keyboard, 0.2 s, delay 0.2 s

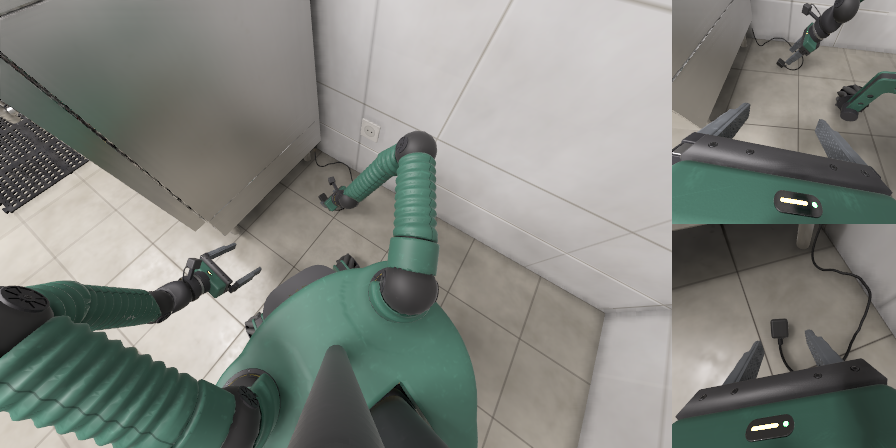R -31 901 545, -30 81 50, 71 -17 68, 70. L -300 716 202, 44 65 62, 75 10 -65, 110. Base. Camera 983, 0 91 42, 100 0 0

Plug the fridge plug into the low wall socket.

R> a1 f2 w1 k1 e1 j4
